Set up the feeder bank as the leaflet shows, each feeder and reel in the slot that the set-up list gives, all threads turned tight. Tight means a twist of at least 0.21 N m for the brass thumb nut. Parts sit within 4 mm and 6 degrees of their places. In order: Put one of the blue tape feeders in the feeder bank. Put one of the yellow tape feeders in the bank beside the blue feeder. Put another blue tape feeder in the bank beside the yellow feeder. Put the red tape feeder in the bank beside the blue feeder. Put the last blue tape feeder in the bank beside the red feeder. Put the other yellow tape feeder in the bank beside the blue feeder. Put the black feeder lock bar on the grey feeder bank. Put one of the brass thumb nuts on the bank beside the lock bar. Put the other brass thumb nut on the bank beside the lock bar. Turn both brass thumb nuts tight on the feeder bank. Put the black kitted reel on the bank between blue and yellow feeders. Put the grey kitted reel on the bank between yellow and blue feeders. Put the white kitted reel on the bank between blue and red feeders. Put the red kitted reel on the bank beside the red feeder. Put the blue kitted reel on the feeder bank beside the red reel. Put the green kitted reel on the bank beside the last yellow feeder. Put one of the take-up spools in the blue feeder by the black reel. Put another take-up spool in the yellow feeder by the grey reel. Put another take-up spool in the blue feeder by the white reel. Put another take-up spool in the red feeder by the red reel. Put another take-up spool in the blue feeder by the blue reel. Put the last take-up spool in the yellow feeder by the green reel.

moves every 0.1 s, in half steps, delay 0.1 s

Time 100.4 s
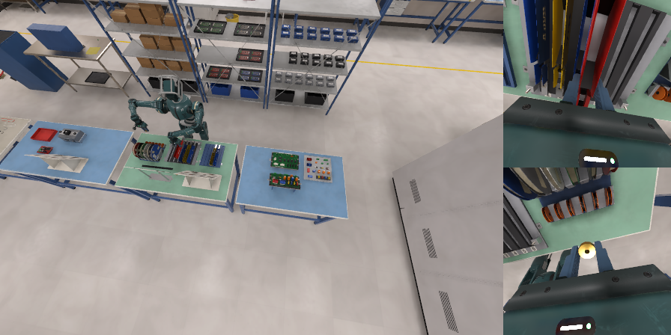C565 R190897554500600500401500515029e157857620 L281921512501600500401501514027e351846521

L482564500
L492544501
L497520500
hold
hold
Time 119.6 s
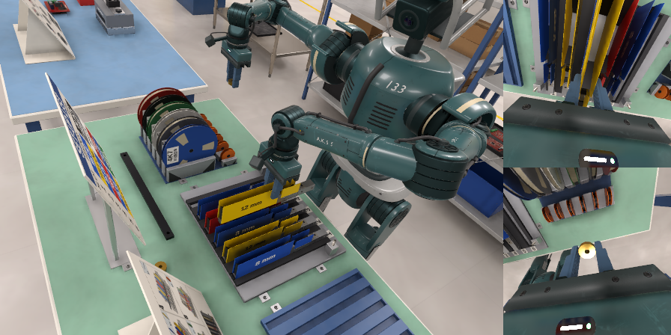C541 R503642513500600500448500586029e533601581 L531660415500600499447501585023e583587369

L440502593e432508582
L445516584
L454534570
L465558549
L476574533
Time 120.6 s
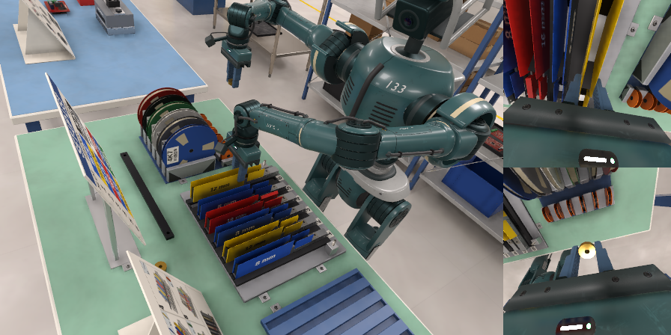C541 R503642513500600500448500586029e533602581 L514678441500600499447501585023e566600392

hold
hold
hold
hold
L500508500
L500520500
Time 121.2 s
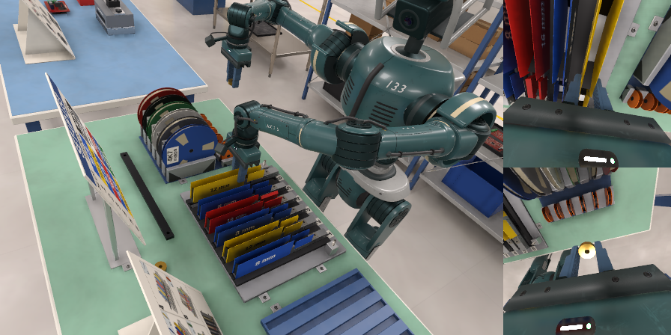C541 R503642513500600500448500586029e533601581 L514679441500600499447501585023e566601392

L500524500
L500520498
hold
L502502500
hold
hold
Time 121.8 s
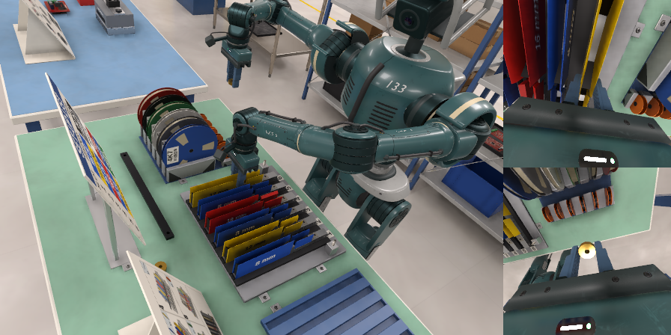C541 R503642513500600500448500586029e533601581 L514683441499600499447500585023e565603392

L500496500
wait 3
L500500500500500500510
L500500500500500500509
hold
hold
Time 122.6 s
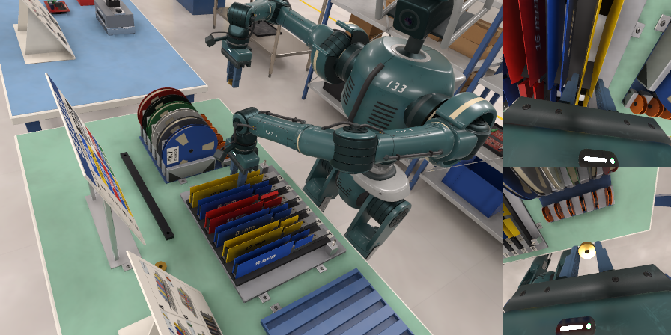C541 R503642513500600500448500586029e533601581 L514683440500600499447500585032e565603392

L500492500
L502468500
L506446497500504500508
L513436491500512500500
L520442488500522500500
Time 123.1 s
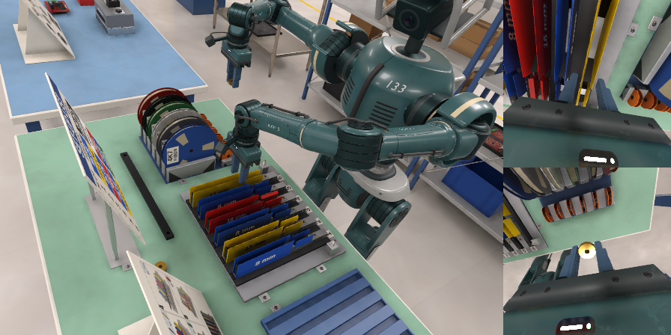C541 R503642513500600500448500586029e533601581 L515674440499600499450500587040e567598390

L525456483500532498500e517468472
L529470480500538498500
L531476480500540498500
L531476480500540500500
L530476478500540500500
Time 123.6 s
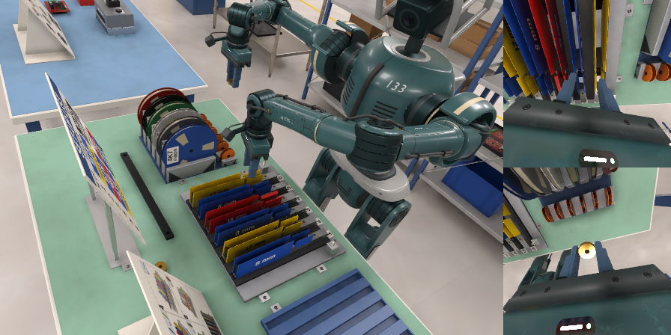C541 R503642513500600500448500586029e533601581 L522665435500600500481500598040e572592382

L532478478500538500500
L532478478500538498500
L531476480500540498500e523482473
L531476480500540498500
L533476480500538500500
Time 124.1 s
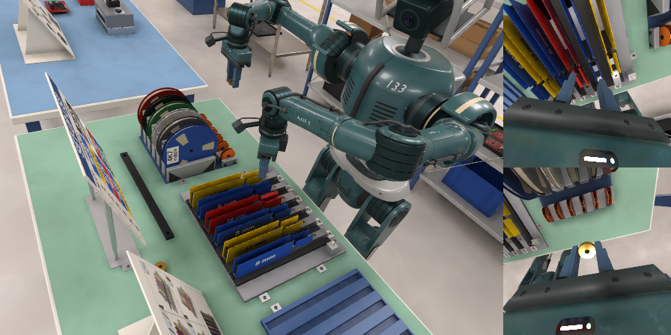C541 R503642513500600500448500586029e533601581 L531659429500600500517500599040e578589374

L532478478500538500500
L530478478500540500500
L531476480500540498500
L531476480498538498500
L532476478498538498500
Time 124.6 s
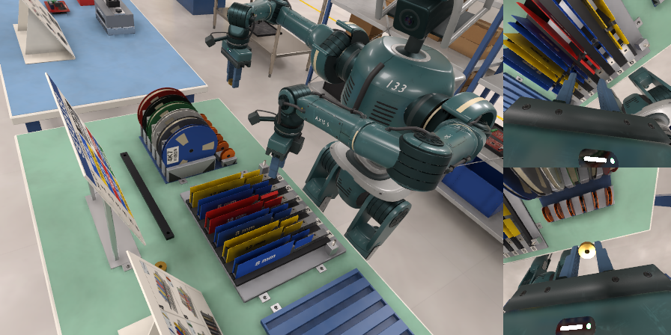C541 R503642513500600500448500586029e533601581 L539653424500600499550500587040e585587366

L530476478500540500500e530486478
L530478478500540500500
L531478480500538500500
L531478480500536498500
L527480483500532498500
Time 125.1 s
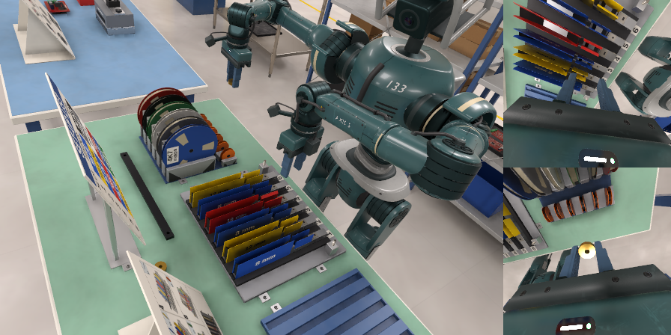C541 R503642513500600500448500586029e533601581 L547646418500600500577500564040e593584360

L520486486500524498500
L513490491500516500500
hold
hold
hold
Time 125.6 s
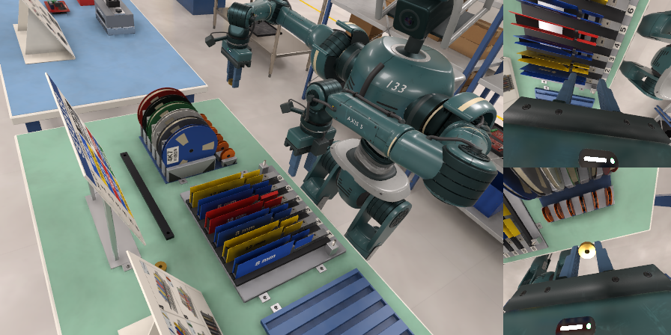C541 R503642513500600500448500586029e533601581 L550644416500600500584500554040e596584358

hold
B501497500
B502492500
B504487500
B506483500
B507479501
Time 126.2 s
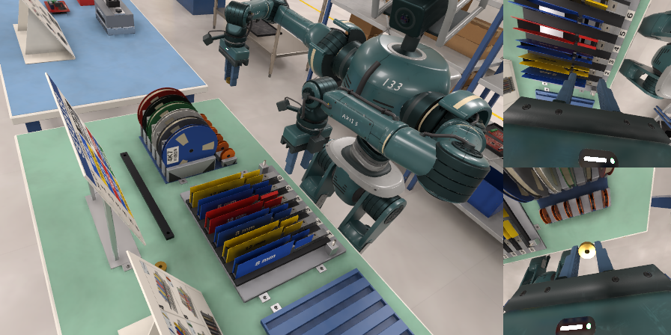C541 R500642516500600500448500586029e529601584 L546644420500600500584500554040e592584361

B508475501
B509472501
B510469501
B511466501
B511464501
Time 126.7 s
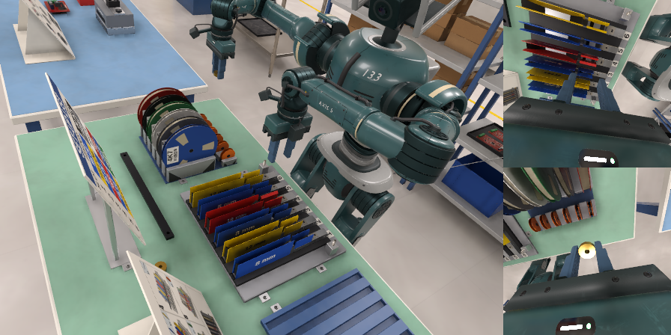C541 R487642526500600500448500585029e517601594 L535644430500600500584500554040e581584372

B512462501
B512461501
B513461501
B513461500
B512461500
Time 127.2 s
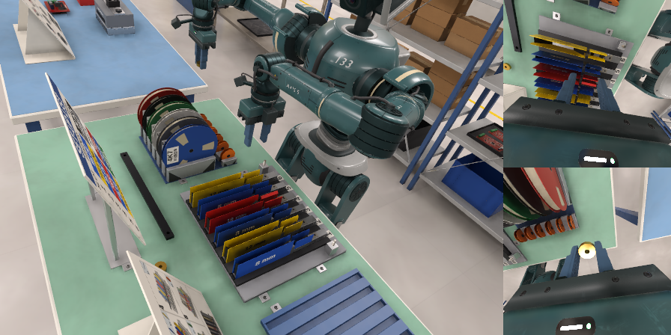C541 R471642540500600500448500585029e500601608 L519644443500600500584500554040e565584385

B512462501
B511464501
B511467501
B510469501
B509472501
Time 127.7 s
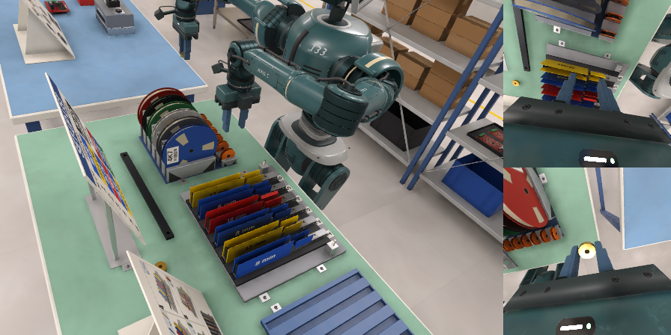C541 R457642552500600500448500585029e486601620 L504644456500600500584500555040e551584398

B508476501
B506480500
B505484500
B504488500
B502493500
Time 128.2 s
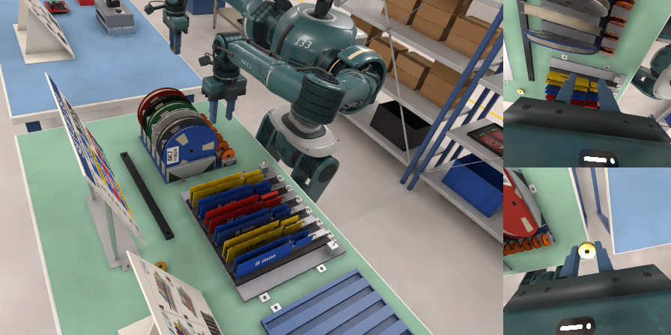C541 R449642559500600500447500585029e477601627 L496644463500600499584500555040e543584405

hold
hold
hold
hold
hold
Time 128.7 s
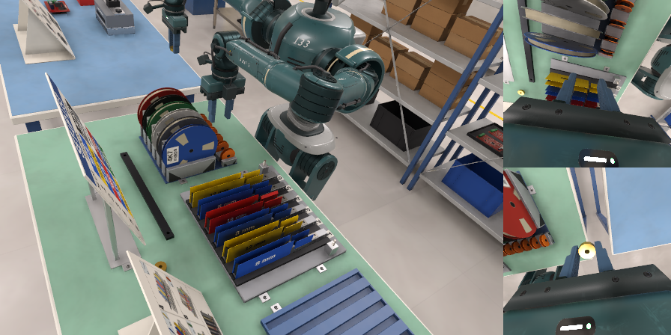C541 R448642559500600500447500585029e477601628 L496644463500600500584500555040e543584405

hold
hold
L481512487
L459526475
L438540463
L428546455
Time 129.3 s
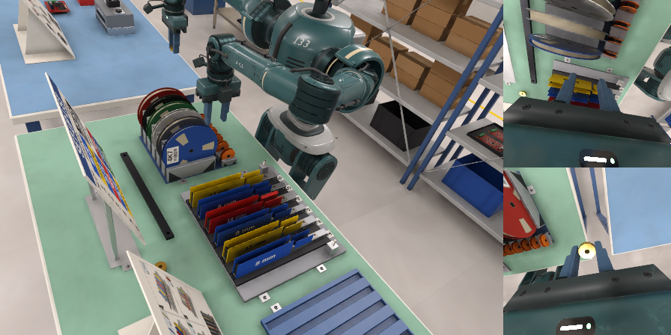C541 R448642559500600500447500585029e477601628 L491648460500600500584500555040e541588406

L423550449
L421550450e470530516
L420550452e467528520
L419550450e468530522
L421550450e464534527
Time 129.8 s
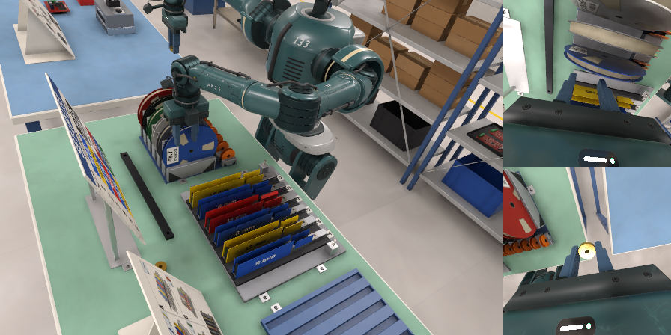C541 R448642559500600500447500585029e477601628 L471661447501600500584499555040e533596410

L424550451e460534534
L424546453
L431542458
L447532469
L466520480
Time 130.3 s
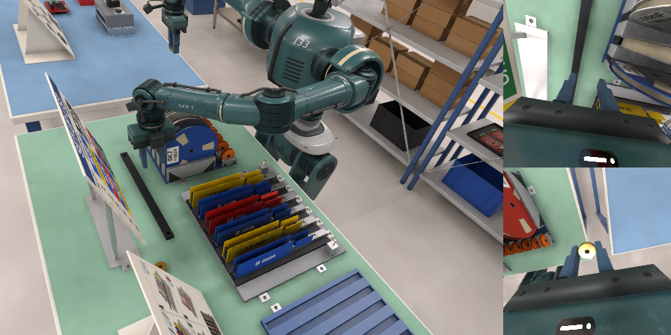C541 R448642559500600500447500585029e477602628 L452673435501600500584499555040e523606420

L482508489
hold
hold
L500500500
hold
hold
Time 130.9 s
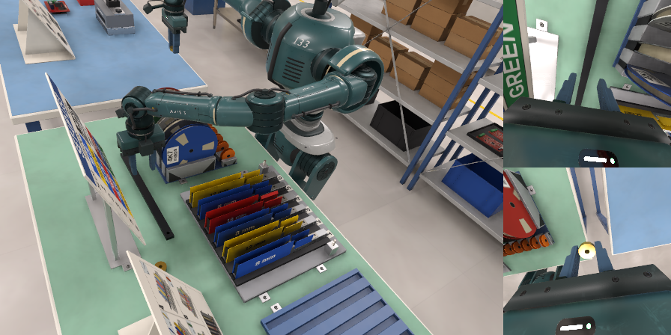C541 R448642559500600500447500585029e477602628 L449675433500600499584500555040e521607422

hold
R510508478 L503522493
R519516452 L508548486
R529524427 L513570481
R533528416498500500500 L512574479500498502500e505532495
R536530414 L511570484
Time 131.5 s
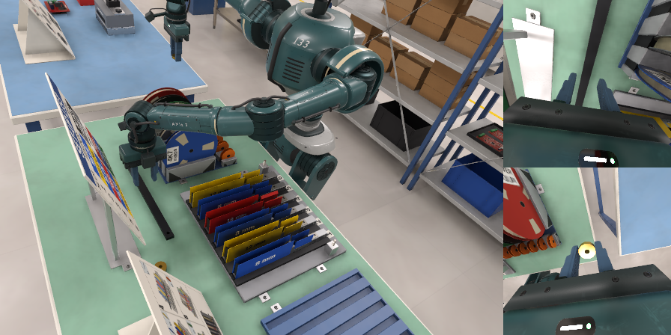C541 R453647546500600501448499585029e469593620 L451687430500600500583500555040e523613421

R534528420 L508560488
R525520440 L505544495
R515512461 L502526498
R506506480
R503502493 L500502502
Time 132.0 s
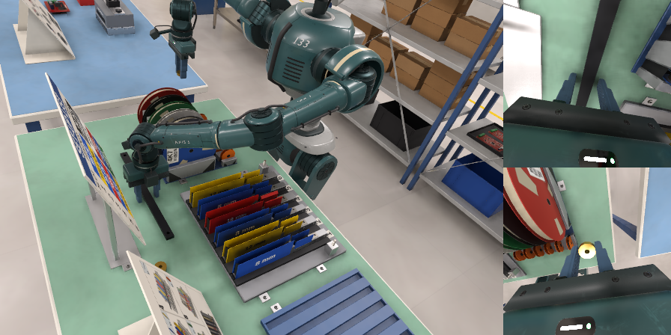C541 R459652533500600500448500585029e461586608 L452697428500600500583501555040e523618422

R500498500498500500500
L498500500500500500460
R500500500
L500500500
hold
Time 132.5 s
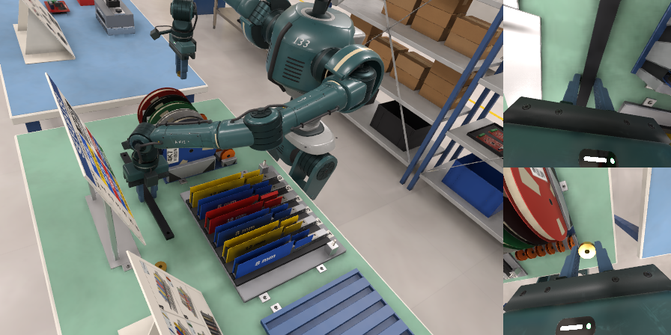C541 R459652533500600499448500585029e461586608 L452697428500600500583501555022e523618422

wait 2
L500496500
L502478500
L502454502
L510424510
L519406517e518442468
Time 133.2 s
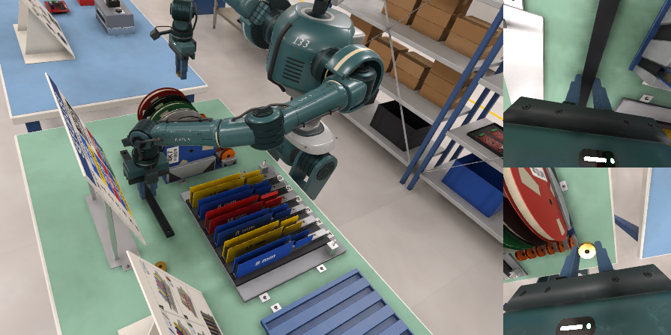C541 R459652533500600499448500585029e461586608 L452691429500600499583501555021e525614419

Re500500502 L525396522e521434470
L526396521e520436476
L527394523
L529396525
L537402532500502500500
